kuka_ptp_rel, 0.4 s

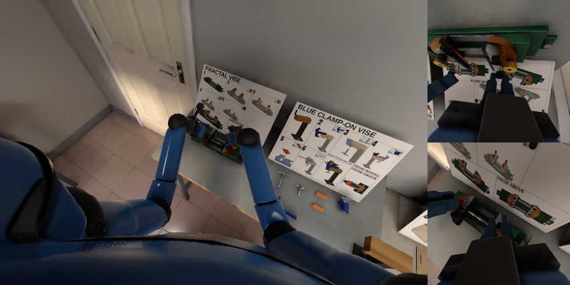R joints -26 14 94 -1 -71 2, 592 34 1009, 54 25 -80, 41 -91 0, 15. L joints 4 10 97 25 -73 143, 615 162 1005, 56 -37 -75, 55 84 0, 14. Torso joints 804. Base. Camera 99 16 1716, 52 12 -84, 22 -97 0

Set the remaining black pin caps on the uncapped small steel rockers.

R: PTP_REL {A1 0.02, A2 0.69, A3 -2.62, A4 1.02, A5 2.23, A6 -1.88}
R: GRIP(0.0)
L: PTP_REL {A1 0.07, A2 0.05, A3 -0.11, A4 0.06, A5 0.02, A6 -0.07}
L: GRIP(0.0)
